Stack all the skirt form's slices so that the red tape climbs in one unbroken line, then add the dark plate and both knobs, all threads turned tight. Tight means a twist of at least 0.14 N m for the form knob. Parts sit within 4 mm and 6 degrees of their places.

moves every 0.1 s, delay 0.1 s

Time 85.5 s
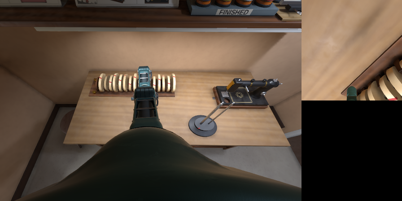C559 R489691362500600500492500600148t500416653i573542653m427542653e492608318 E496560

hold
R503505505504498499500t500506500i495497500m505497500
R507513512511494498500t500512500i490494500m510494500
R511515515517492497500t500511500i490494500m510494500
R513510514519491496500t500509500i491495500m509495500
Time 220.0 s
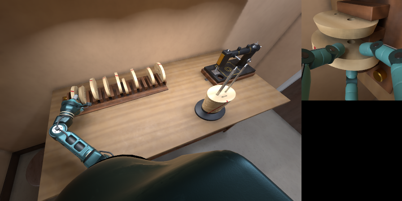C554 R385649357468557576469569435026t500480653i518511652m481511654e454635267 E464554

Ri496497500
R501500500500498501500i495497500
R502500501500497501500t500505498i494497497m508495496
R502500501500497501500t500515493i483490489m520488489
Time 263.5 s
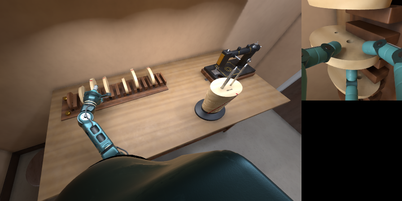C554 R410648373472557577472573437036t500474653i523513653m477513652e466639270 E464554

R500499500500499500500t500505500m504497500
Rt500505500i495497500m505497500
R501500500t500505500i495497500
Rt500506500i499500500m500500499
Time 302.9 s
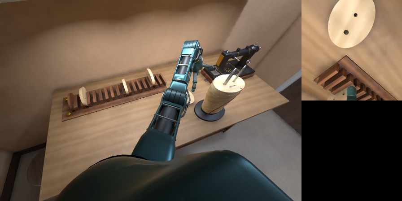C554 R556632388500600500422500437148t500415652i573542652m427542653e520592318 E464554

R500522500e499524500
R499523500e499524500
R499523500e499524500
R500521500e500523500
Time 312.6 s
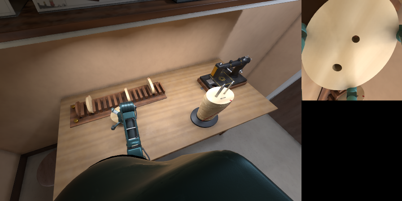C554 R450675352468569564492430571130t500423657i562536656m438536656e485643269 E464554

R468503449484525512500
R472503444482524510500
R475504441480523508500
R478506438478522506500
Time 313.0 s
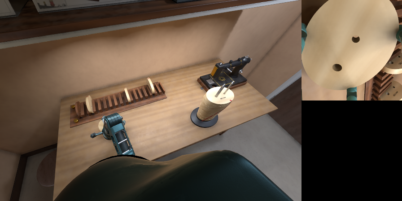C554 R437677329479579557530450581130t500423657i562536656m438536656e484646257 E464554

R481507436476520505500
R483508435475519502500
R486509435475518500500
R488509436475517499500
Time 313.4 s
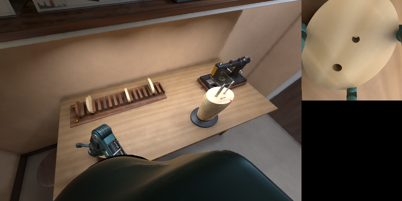C554 R429681301488594532556480580130t500423657i562536656m438536656e486647250 E464554

R490509439476515498500
R493507450480512497500
R496504464485509497500
R498502482492505499500
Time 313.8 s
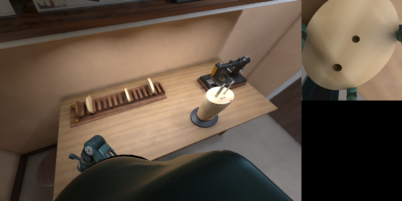C554 R426684276496600503571501570130t500423657i562536656m438536656e488647246 E464554

R499501494497502500500
R500500500
hold
hold
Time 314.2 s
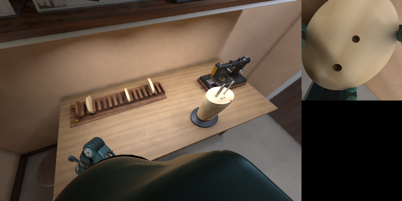C554 R426684273497600498573504568130t500423657i562536656m438536656e489647245 E464554

hold
R500506501
R499513501
R499516501
R499515501
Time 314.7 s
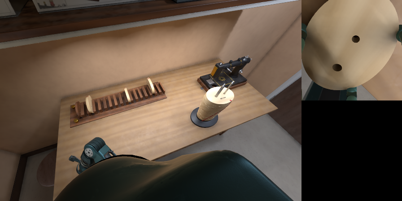C554 R426687273497600498573504568130t500423657i562536656m438536656e489647245 E464554

R500515500
R501513500
R501507500
R500502500
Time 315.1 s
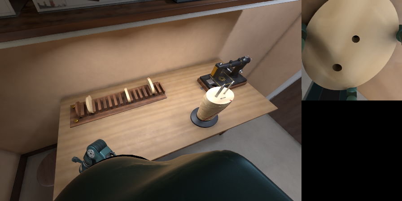C554 R426694273497600498573504568130t500423657i562536656m438536656e490647244 E464554

hold
hold
Rt500504501i503502501m497502501
Rt500486494i509505498m491505498
Rt500481491i512507496m488507496
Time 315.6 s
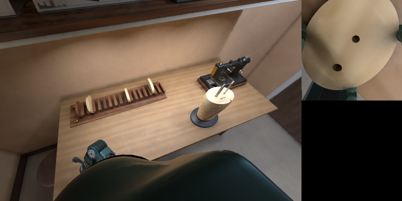C554 R426694273497600498573504568131t500423657i563536656m437536656e490647244 E464554

Rt500479490i516509493m484509493
Rt500495497
Rt500504501i506503497m494503497
Ri500500499m500500499
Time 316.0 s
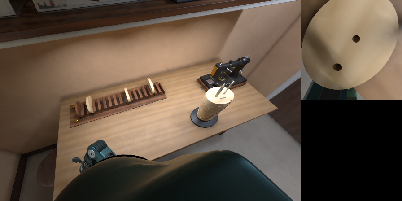C554 R426694273497600498573504568148t500403648i579545651m421545651e490647244 E464554

Ri498499500
hold
hold
R500488500
R500476500
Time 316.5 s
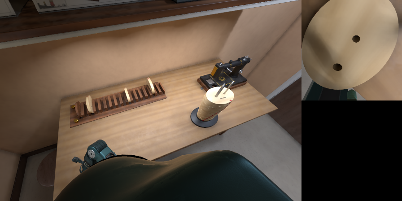C554 R426694273497600498573504568148t500410650i578545650m422545650e490647244 E464554

R500471500
R500475500
R500485500
R500494500
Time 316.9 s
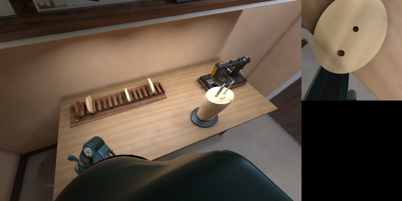C554 R426683273496600499573504568148t500410650i578545650m421545650e489647246 E464554

hold
hold
Ri493496503m506497503
Rt500502501i489494504m510494504
Rt500513505i480488507m520488507
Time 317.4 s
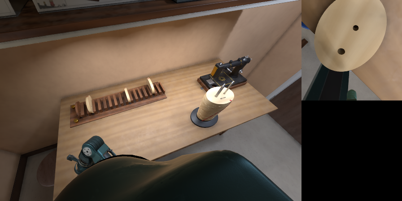C554 R426682273497600498573504568148t500410650i577545650m422545650e488647246 E464554

Rt500529510i480488506m520488506
Rt500530508i480488504m520488504
Rt500529505i479488502m521488502
Rt500519502i480488501m520488501
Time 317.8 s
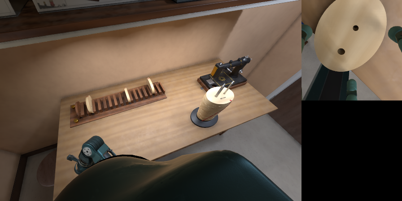C554 R426682273497600498573504568112t500434659i555532657m444532657e488647246 E464554

Rt500516500i480488499m520488499
Rt500511498i484491497m517490497
Rt500511497i489494497m512493497
Rt500511496i492495496m509495496
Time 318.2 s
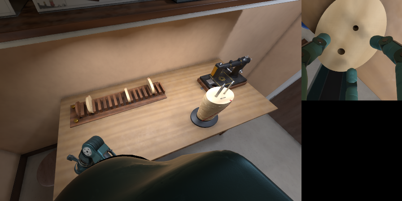C554 R426682273497600498573504568061t500457660i531518657m468519657e488647246 E464554

Rt500512495i494496497m506496497
R498500499501499499500t500513495i494496498m506497498
R488501491505494495500t500506497i499499499m501499499
R477503481509489490500t500502498i500500499
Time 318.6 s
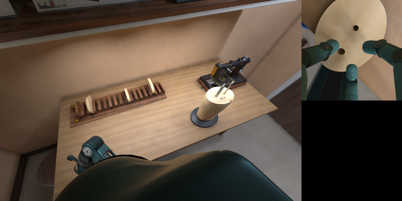C554 R425682273497600499573503568037t500472654i523513653m477513653e488647246 E464554

R471505467515485484500
R472507458520483481500
R481510454523484481500
R492513456524486481500
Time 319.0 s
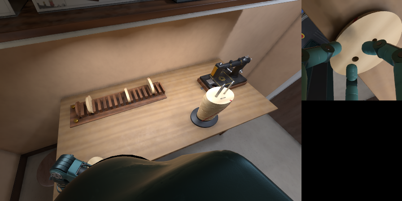C554 R415684261516596521556473579036t500474652i522513652m477513653e476646247 E464554

R502515463527487483500
R507516469529487486500
R511515475529487490500
R513513480529486492500
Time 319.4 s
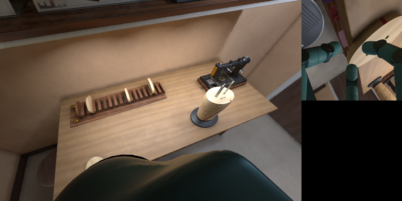C554 R415690246531573561528432568036t500474652i523513652m477513653e466644238 E464554

R517512486530485493500
R519511492530484494500
R521510500529483496500
R522509507527483496500
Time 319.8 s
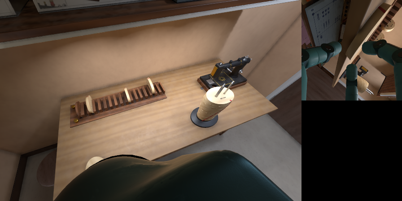C554 R422694241520535591508406534036t500474652i523513652m477513653e467642228 E464554

R519507510522486497500
R513504509516489498500
R507502505509494499500
hold
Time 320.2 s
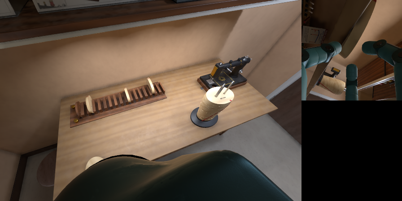C554 R428696244500502600500400502036t500474652i523513652m477513653e471643225 E464554

hold
R499500507
R499499514
R499499517
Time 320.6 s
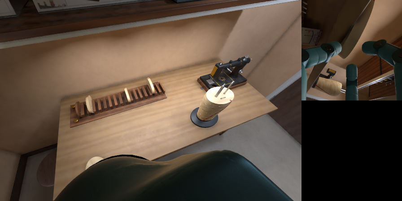C554 R429696246498499600500400499036t500474652i523513652m477513653e471643225 E464554

R499499516
R500500515
R500500513
R500500509
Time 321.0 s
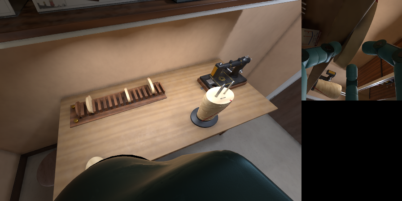C554 R429696252499500600500400500036t500474652i523513652m477513653e474645230 E464554

hold
hold
hold
R500499500t500504500i496498500m505497500
hold
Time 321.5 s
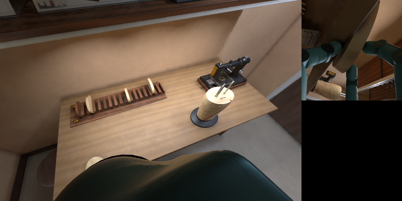C554 R429696255499500600500400500036t500474652i522513652m477513653e475645231 E464554

Rt500504500i496498500m505497500
Rt500505500i496498500m505497500
Rt500499500i496498500m505497500
R500499500t500499500i496497500m501499500
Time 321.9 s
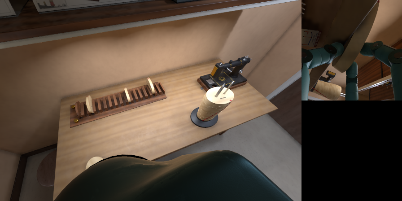C554 R429695255498500600500400500026t500478653i518510653m483510653e475645231 E464554

Ri495497500m500500499
R500500501i495497500
Ri495497500
R500499501499500500500i494497499
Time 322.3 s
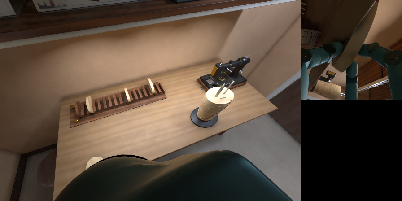C554 R428695255499500600500400500023t500476653i515508653m483510652e475645231 E464554

Ri493496499
R500500501499500499500i493496499
R500499501499500499500i493496498
R500498501i492495498
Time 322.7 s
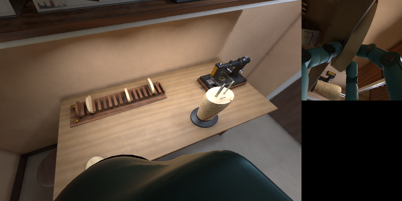C554 R428695255498501600499400501022t500475653i512507655m483510652e476645232 E464554

R500499501499500500500t500513495i483490489m514492493
R500499501499500500500t500525488i471483476m527484482
Rt500534480i463479463m534480471
R500498500i466480466m525486479
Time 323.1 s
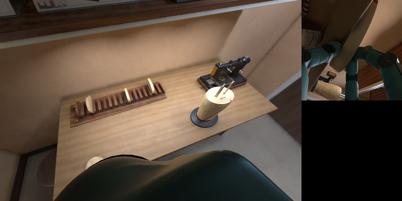C554 R428694255498503600499400503010t500475653i506503652m493504647e477646233 E464554

R500492500i468481469m523487481
R500485500500500500500m522487481
R500483500i469481469
R500484500
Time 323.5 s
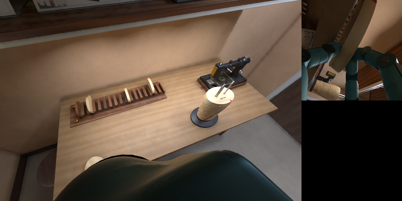C554 R429690255498503600499400503009t500475653i505503651m494503647e479646234 E464554

R500490500i469481469
R500496500i469480470m521487482
Ri469480470m521486482
Ri469480469m521486482
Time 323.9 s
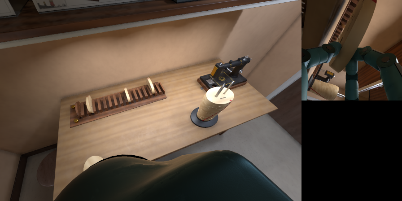C554 R428687255498503600499400503009t500475653i505503651m494503647e480646235 E464554

R501498502500501501500i470480469m521486482
R504488513500505505500i470480469m521486482
R508476527500509510500i470479469m521486482
R515466541499513515500i470479470m521486482
